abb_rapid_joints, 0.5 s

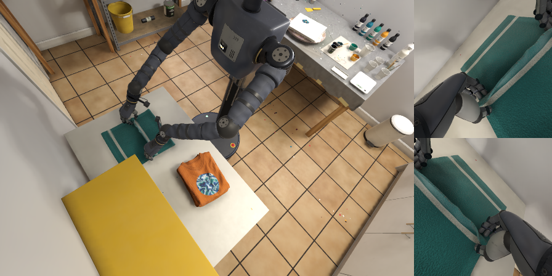R joints 31 25 -44 71 28 -53 21, 593 -194 27, -11 -2 -99, 98 18 -11, 26, tips 15 28 125, 21 69 127, 4 68 126, -14 71 123, -29 74 111. L joints 65 14 -109 62 45 -39 65, 601 52 27, -11 3 -99, -97 23 11, 26, tips 15 -27 125, 21 -68 126, 3 -68 126, -14 -72 123, -29 -74 111. Torso joints 826. Base. Camera 731 473 1040, -37 -27 -89, -77 62 13
T_ROB_R: MoveAbsJ [31.1,25.2,-44.1,70.8,28.4,-52.7,21.1], vmax, fine, tool0;
T_ROB_R: g_MoveTo 26.1;
T_ROB_R: Set_thumb [15.1,27.7,124.6];
T_ROB_R: Set_index [21.2,69.2,126.5];
T_ROB_R: Set_middle [4.0,68.5,125.6];
T_ROB_R: Set_ring [-14.2,70.8,123.4];
T_ROB_R: Set_little [-29.3,74.0,111.1];
T_ROB_L: MoveAbsJ [65.0,14.1,-109.0,61.8,44.8,-38.5,64.7], vmax, fine, tool0;
T_ROB_L: g_MoveTo 26.0;
T_ROB_L: Set_thumb [15.4,-27.5,124.8];
T_ROB_L: Set_index [21.4,-68.4,126.2];
T_ROB_L: Set_middle [3.2,-68.4,126.0];
T_ROB_L: Set_ring [-14.3,-72.4,123.2];
T_ROB_L: Set_little [-29.5,-73.6,111.0];
Set_torso [825.9];
Set_base [0.0,0.0,0.0];

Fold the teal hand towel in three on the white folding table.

T_ROB_R: MoveAbsJ [30.8,25.0,-43.7,70.1,27.5,-50.0,21.1], vmax, fine, tool0;
T_ROB_R: g_MoveTo 52.1;
T_ROB_R: Set_thumb [15.1,12.7,124.6];
T_ROB_R: Set_index [20.7,80.1,124.9];
T_ROB_R: Set_middle [4.0,80.5,125.6];
T_ROB_R: Set_ring [-12.7,80.8,122.0];
T_ROB_R: Set_little [-27.3,82.0,109.1];
T_ROB_L: MoveAbsJ [64.3,14.4,-108.3,61.5,41.1,-37.1,67.0], vmax, fine, tool0;
T_ROB_L: g_MoveTo 53.2;
T_ROB_L: Set_thumb [15.2,-12.9,124.8];
T_ROB_L: Set_index [21.4,-81.4,125.2];
T_ROB_L: Set_middle [4.1,-80.4,125.0];
T_ROB_L: Set_ring [-12.3,-80.4,121.2];
T_ROB_L: Set_little [-28.0,-81.8,109.4];
Set_base [-0.1,0.0,0.0];
